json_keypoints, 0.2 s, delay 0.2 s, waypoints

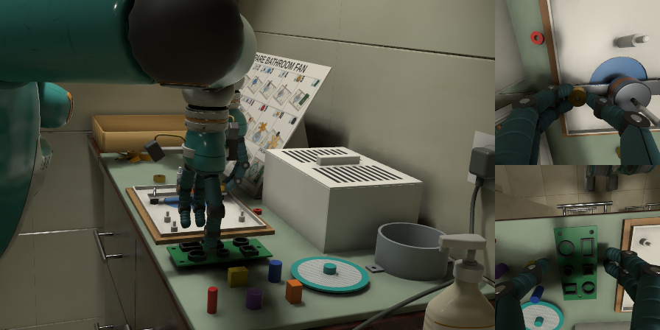R 355 -225 65, -1 0 -100, 0 100 0, 73, tips 0 -46 145, 12 45 147, -12 45 147. L 469 35 52, 0 -1 -100, -99 12 0, 14, tips 0 18 145, 12 -13 146, -12 -12 146. Base. Camera 128 -963 362, 36 90 -25, 93 -35 6
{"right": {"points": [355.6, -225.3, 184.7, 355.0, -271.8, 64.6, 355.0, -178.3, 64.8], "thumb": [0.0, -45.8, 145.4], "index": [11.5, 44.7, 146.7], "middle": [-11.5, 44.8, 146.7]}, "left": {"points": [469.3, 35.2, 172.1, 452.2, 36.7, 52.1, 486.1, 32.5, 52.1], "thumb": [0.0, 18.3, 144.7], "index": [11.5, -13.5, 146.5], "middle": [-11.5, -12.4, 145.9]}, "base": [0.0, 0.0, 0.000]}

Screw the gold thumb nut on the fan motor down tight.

{"right": {"points": [354.7, -225.8, 184.8, 355.4, -272.4, 64.7, 354.6, -178.3, 65.0], "thumb": [0.0, -46.1, 145.4], "index": [11.5, 45.1, 146.7], "middle": [-11.5, 45.2, 146.7]}, "left": {"points": [469.2, 34.8, 172.2, 460.4, 40.3, 52.2, 477.5, 28.7, 52.2], "thumb": [0.0, 8.1, 141.3], "index": [11.5, -5.0, 143.3], "middle": [-11.5, -4.7, 143.1]}, "base": [-0.8, -0.4, 0.000]}
